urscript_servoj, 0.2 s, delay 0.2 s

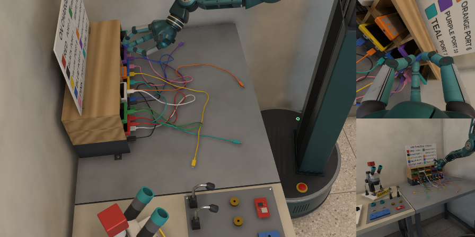R joints -1 7 77 53 -58 6, 597 110 188, 92 22 -34, 36 -80 47, 12, tips 0 -9 153, 20 11 154, -9 5 153. Torso joints 824. Base. Camera 245 1081 1058, 13 -61 -78, -99 -14 -6
servoj([-0.0091, 0.1195, 1.3361, 0.9316, -1.0060, 0.0969])
rq_move(235)
set_thumb([0.000, -0.009, 0.153])
set_index([0.020, 0.011, 0.154])
set_middle([-0.009, 0.005, 0.153])
set_torso([0.824])
set_base([0.000, 0.000, 0.0000])

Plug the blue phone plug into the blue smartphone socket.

servoj([-0.0090, 0.1044, 1.3999, 0.9089, -1.0344, 0.1406])
rq_move(255)
set_thumb([0.000, 0.000, 0.149])
set_index([0.014, 0.008, 0.151])
set_middle([-0.001, 0.000, 0.149])
set_base([0.000, 0.000, -0.0001])
